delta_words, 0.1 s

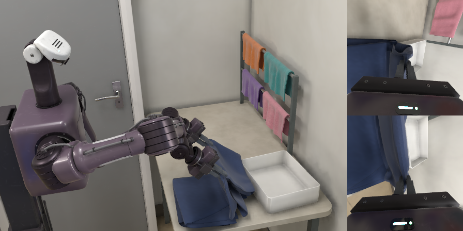R 116 888 1180, 71 70 11, 69 -72 10, 7. L 83 888 1386, 71 69 11, 69 -72 11, 6. Base. Camera 1081, -3 47 88, 100 7 0

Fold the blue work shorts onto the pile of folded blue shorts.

R left 12 down 9 near 2 tipright 1 close 1 L left 10 down 9 near 1 tipright 1 close 6 B500500500
